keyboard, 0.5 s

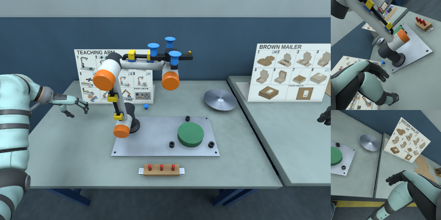R 348 228 166, -19 94 -28, 53 34 77, 81, tips 13 -10 103, 18 89 104, 3 90 105. L -365 422 386, 5 100 8, -91 8 -42, 40, tips 13 -13 104, 17 -66 105, 3 -65 106. Base. Head 0 36. Camera 555, 0 72 69, 100 0 0

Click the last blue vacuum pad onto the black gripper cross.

L> a1 f3
